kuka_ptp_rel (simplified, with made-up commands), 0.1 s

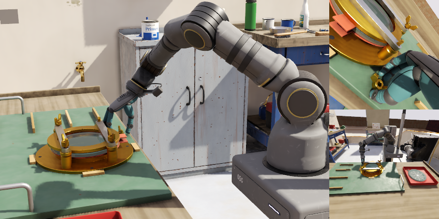R joints 27 50 -48 89 83 64 -105, 390 -392 32, 0 0 -100, 100 -2 0, 30, tips 13 18 104, 18 60 105, 4 60 105. Torso joints 529. Base. Camera 645 873 476, -28 -92 -29, -95 30 -1

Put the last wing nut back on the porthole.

GRIP(28.5)
SET_thumb({thumb_x -0.1, thumb_y 1.9, thumb_z 0.1})
SET_index({index_x 0.0, index_y -1.0, index_z 0.0})
SET_middle({middle_x 0.0, middle_y -1.0, middle_z 0.0})
